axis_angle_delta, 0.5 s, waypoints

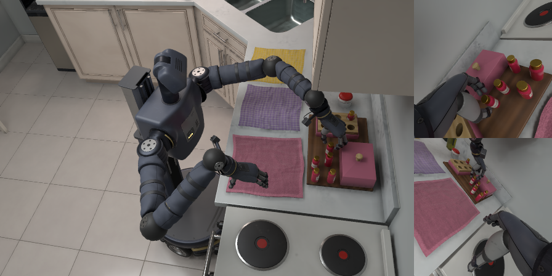R 469 -221 1082, 0 0 -100, 82 58 0, 96, tips 15 -12 123, 21 106 124, 4 106 125, -13 107 122, -28 104 102. L 696 125 992, 0 0 -100, -98 18 0, 34, tips 15 -22 124, 23 -72 125, 6 -71 125, -10 -40 66, -22 -39 60. Base. Camera 752 -866 2196, -35 54 -77, 90 42 -11

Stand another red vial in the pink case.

right position: 0.0 0.0 0.0
left position: 0.0 0.0 0.0; gripper: 1.9; thumb: 0.0 -0.9 0.0; index: 0.0 0.7 0.0; middle: 0.1 0.7 0.0; ring: 0.0 0.0 0.0; little: 0.1 0.0 -0.1
